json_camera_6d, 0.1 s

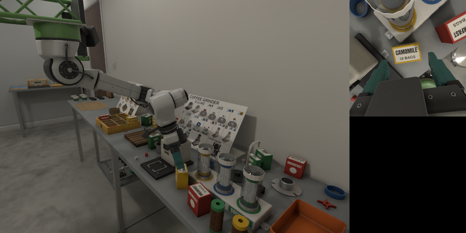R 14 162 708, 28 90 32, 11 30 -95, 80. Base. Camera 483, 1 -95 -30
{"arm": {"position": [0.014, 0.162, 0.708], "rotation": [0.952, -0.306, 0.017, 0.113, 0.298, -0.948], "gripper": 0.080}, "base": [0.000, 0.000, 0.000]}

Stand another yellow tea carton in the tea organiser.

{"arm": {"position": [0.026, 0.161, 0.713], "rotation": [0.949, -0.315, 0.004, 0.103, 0.297, -0.949], "gripper": 0.080}, "base": [0.000, 0.000, -0.001]}
